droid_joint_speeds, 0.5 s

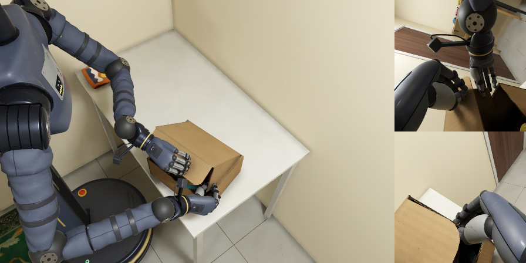R joints -13 32 -3 103 38 -26 71, 523 -279 945, 49 72 -49, 75 -63 -19, 0, tips 16 36 125, 20 51 125, 4 51 125, -13 61 121, -27 50 109. L joints 40 -2 -86 98 -16 -58 24, 435 -236 1036, 66 -12 -74, -24 90 -36, 0, tips 14 -46 122, 22 -55 125, 3 -51 125, -12 -51 121, -28 -53 110. Torso joints 864. Base. Camera 347 -730 1933, 16 56 -81, 96 -27 0

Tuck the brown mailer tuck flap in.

[0.00, 0.00, 0.00, 0.00, 0.00, 0.00, 0.00, 1.00, -0.003, 0.000, 0.000, 0.000, 0.000, 0.000, 0.000, 0.000, 0.000, 0.000, 0.000, 0.000, 0.000, 0.000, 0.000, 0.02, 0.00, 0.03, 0.03, 0.07, -0.03, -0.02, 1.00, 0.000, 0.000, 0.000, -0.001, 0.000, 0.002, 0.000, 0.000, 0.000, 0.000, 0.000, 0.000, 0.000, 0.000, 0.000, 0.000, 0.000, 0.000, 0.000]
